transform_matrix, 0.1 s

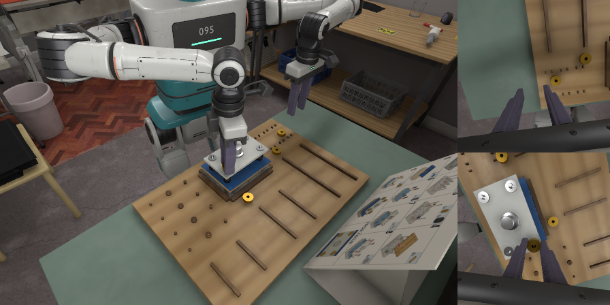R 481 -122 122, 0 0 -100, 96 -29 0, 27. L 359 212 103, 0 0 -100, 20 -98 0, 42. Base. Camera 890 -369 619, -62 38 -69, 51 86 1
right matrix: 0.288 0.958 0.000 0.481 0.958 -0.288 0.000 -0.122 0.000 0.000 -1.000 0.122; gripper: 0.027
left matrix: 0.979 0.205 0.001 0.359 0.205 -0.979 0.000 0.212 0.001 0.000 -1.000 0.103; gripper: 0.042
base: 0.000 0.000 0.000

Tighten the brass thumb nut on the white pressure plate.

right gripper: 0.042
left matrix: 0.979 0.205 0.001 0.359 0.205 -0.979 0.000 0.212 0.001 0.001 -1.000 0.103
